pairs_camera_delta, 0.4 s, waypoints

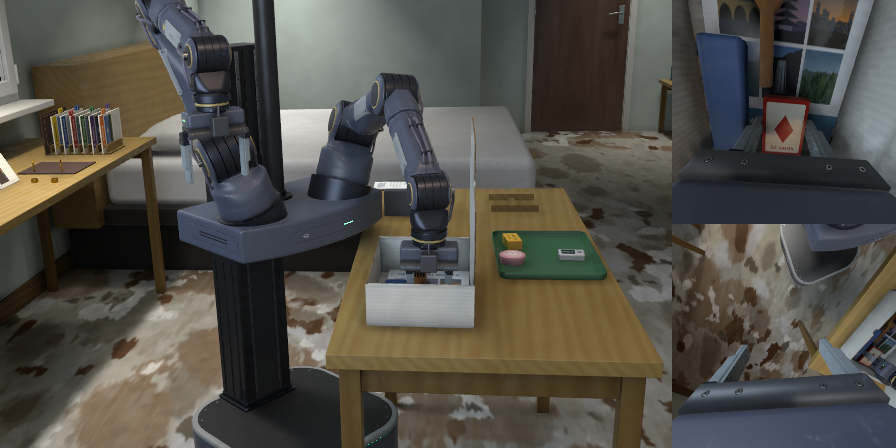R -227 -99 1527, 4 96 29, 90 -16 41, 100. L 184 153 1569, 4 95 30, 99 0 -14, 59. Base. Camera 643, -4 -95 -30

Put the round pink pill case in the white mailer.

R: position x=+0 y=+0 z=+0 rotation rx=-0.1 ry=+0.0 rz=+0.0 | L: position x=+0 y=-16 z=-5 rotation rx=-0.1 ry=+0.0 rz=+0.0 grip=+14 | base forward=+0 left=+0 turn_left=+0.0
